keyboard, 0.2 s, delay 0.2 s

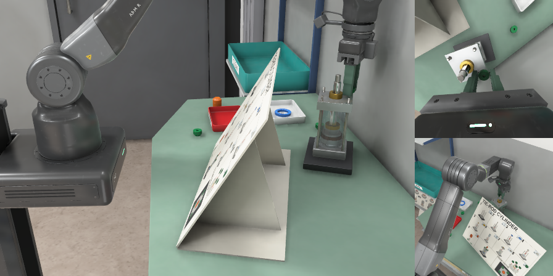R 326 355 989, 0 100 0, 51 0 86, 28. Base. Camera 531, -1 44 90, 100 2 0

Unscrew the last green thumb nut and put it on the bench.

> e25
